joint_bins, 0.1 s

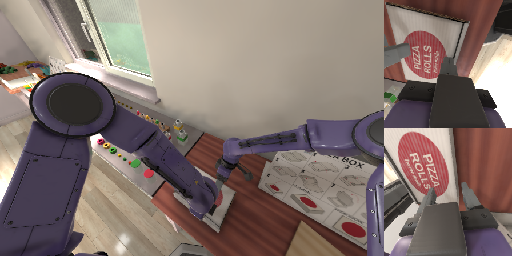R joints 127 17 34 108 -24 -54 -1, 415 -92 79, -21 11 -97, 85 -46 -24, 65. L joints 135 -3 51 128 -67 -40 4, 301 -16 82, 12 -7 -99, -87 47 -14, 1. Torso joints 785. Base. Camera 134 9 667, 73 9 -68, 12 -99 0

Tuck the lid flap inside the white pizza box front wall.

134 131 130 128 133 120 129 190 132 139 132 135 140 119 122 41 129 128 128 128
